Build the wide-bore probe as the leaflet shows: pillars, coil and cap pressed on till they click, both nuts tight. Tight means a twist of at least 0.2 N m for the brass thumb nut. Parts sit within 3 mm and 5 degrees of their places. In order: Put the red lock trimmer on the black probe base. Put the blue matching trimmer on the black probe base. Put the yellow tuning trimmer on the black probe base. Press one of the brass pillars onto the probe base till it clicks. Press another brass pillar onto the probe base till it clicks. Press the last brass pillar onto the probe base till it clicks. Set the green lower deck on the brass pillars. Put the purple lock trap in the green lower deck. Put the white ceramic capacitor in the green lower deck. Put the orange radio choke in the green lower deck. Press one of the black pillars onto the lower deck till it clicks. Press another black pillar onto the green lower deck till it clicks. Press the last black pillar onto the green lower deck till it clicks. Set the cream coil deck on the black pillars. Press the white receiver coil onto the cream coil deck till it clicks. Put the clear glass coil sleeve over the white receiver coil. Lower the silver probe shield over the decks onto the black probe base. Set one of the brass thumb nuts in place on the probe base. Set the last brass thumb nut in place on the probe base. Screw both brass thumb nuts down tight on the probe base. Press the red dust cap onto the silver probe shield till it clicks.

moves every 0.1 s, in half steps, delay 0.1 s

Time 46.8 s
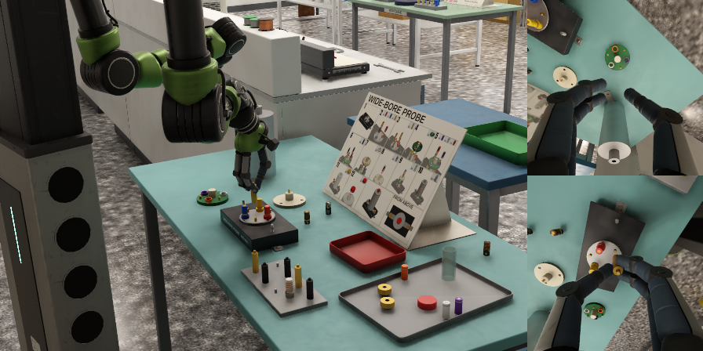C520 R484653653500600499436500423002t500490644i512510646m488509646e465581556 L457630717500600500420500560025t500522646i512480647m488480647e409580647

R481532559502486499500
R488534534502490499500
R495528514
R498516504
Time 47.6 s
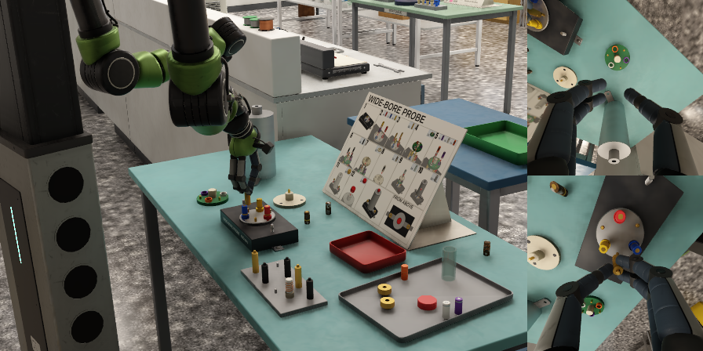C520 R480660667501600500445500417002t500490644i512509646m488509646e465579570 L457630717500600500420500560025t500522646i512480647m488480647e409580647

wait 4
R499500496
R498504494
R497508492
R498510494
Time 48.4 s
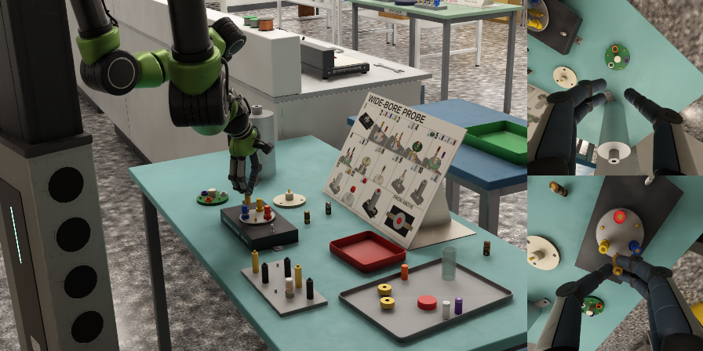C520 R480660667501600500445500417002t500490644i512509646m488509646e465579569 L457630717500600500420500560025t500522646i512480647m488480647e409580647

R499512496
R500512497
R500512497
R499512498
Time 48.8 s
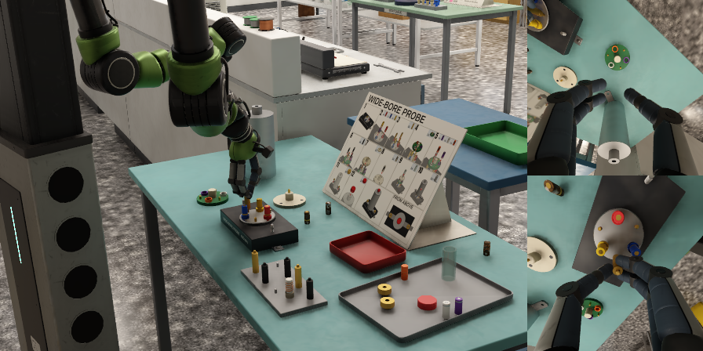C520 R480663666501600500445500417002t500490644i512509646m488509646e465579570 L457630717500600500420500560025t500522646i512480647m488480647e409580647

R499514498
R499512498
R500508497
hold
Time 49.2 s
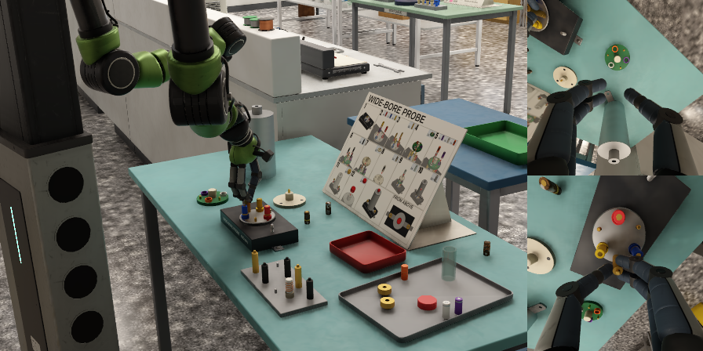C520 R480665666501600500445500417002t500490644i512509646m488509646e465579571 L457630717500600500420500560025t500522646i512480647m488480647e409580647

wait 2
R499500496t500507497i500493497m500494498
Rt500503499i500497499m500498499
R499498496t500499500i500501500m500501500
Rt500498500i500502500m500502500
Rt500497500i500503500m500503500
R500496497t500496500i500504500m500504500
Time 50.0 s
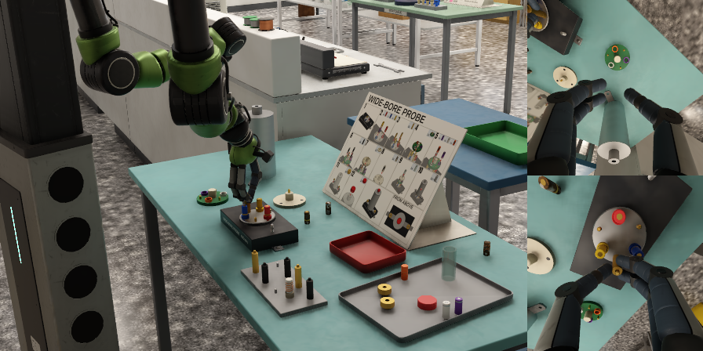C520 R480665666501600500445500417005t500488645i512510646m488510646e465579571 L457630717500600500420500560025t500522646i512480647m488480647e409580647

R500484497t500495500i500506500m500506500
R500472497t500495500
R500458493t500497501m500504501
R501450484i500502501
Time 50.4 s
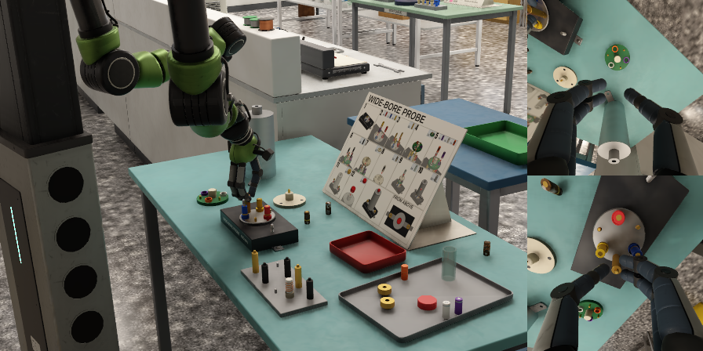C520 R480663666500600500445500417015t500483645i512515646m488515646e465579570 L457630717500600500420500560025t500522646i512480647m488480647e409580647

R502456459
R504470432
R508486400
R510494378
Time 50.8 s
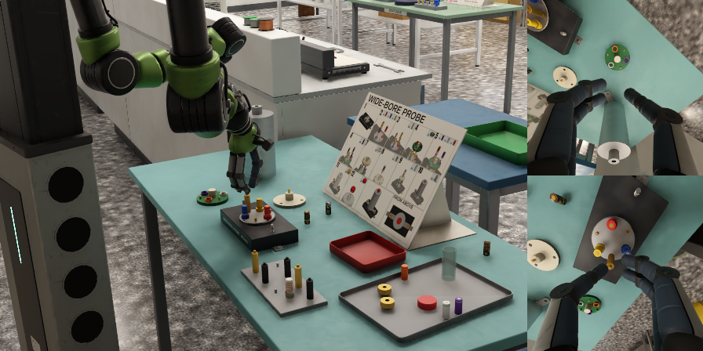C520 R481656661501600500445500417019t500481646i512517647m488517647e465581562 L457630717500600500420500560025t500522646i512480647m488480647e409580647

R510500366
R510502363501500502500
R510504363
R510504363
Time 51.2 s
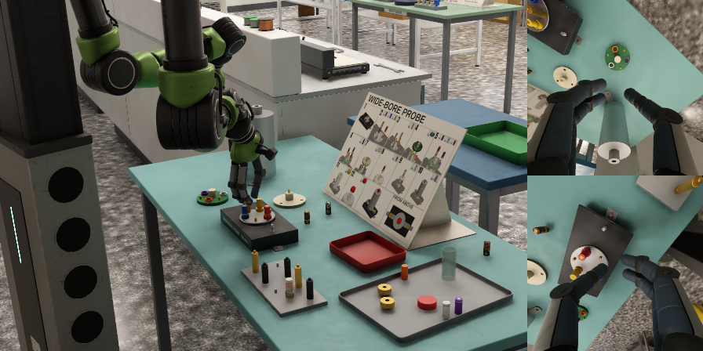C520 R483656640500600500445500417019t500481646i512517647m488517647e463581541 L457630717500600500420500560025t500522646i512480647m488480647e409580647

R509506364
R507506365
R507512378
R505518396
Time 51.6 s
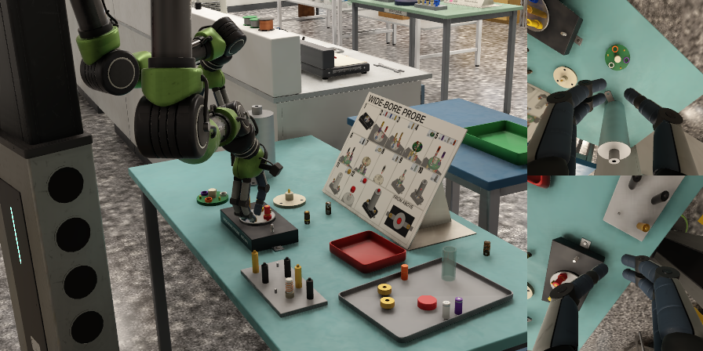C520 R485657617500600501445500417019t500481646i512517647m488517647e459577520 L457630717500600500420500560025t500522646i512480647m488480647e409580647

R503526430
R503530460
R500522483
hold
